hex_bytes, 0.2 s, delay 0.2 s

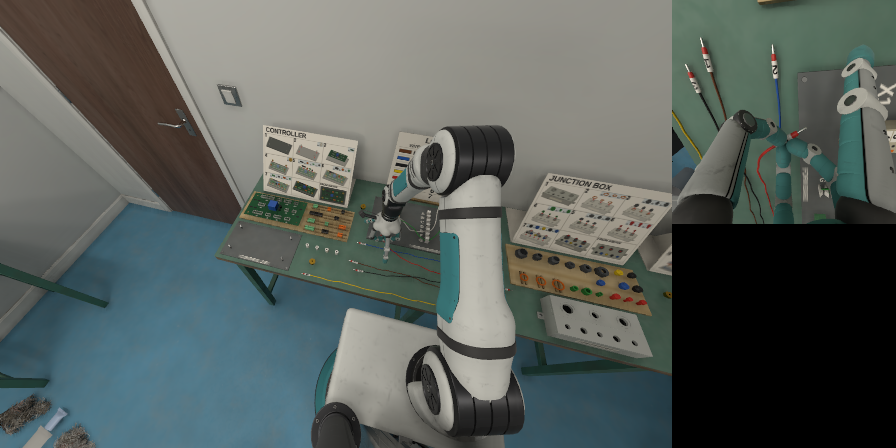R 188 850 489, -1 100 -6, 96 2 28, 4, tips 0 -9 132, 101 -33 139, 7 9 133, -7 8 133, -94 -31 143. Base. Camera 1760, 0 83 55, 100 0 0

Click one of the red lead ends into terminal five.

8AF8888878587F3AFFFFF800800800800800800800800800800800800800800800800800800
